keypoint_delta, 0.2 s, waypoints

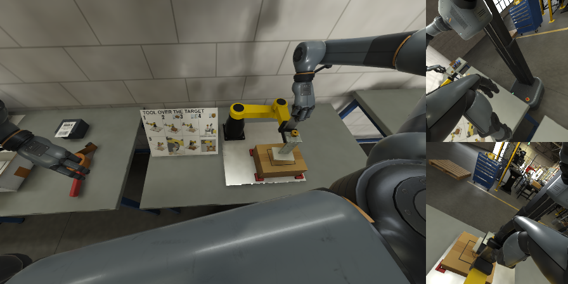R 360 447 412, 14 99 3, -5 4 -100, 7, tips 16 39 122, 25 62 124, 6 62 124, -13 42 57. L -488 470 176, 2 100 -2, -95 2 31, 77, tips 17 0 124, 28 -93 125, 6 -93 125, -13 -41 66. Base. Head -13 58. Camera 823, 0 85 53, 100 0 0

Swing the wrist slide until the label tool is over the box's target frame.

R513497507499500497502500510t504524489i499486495m500487494r500499500 L500500499504500499495500502t500500500i500499500m500500500r500500499 B500500500
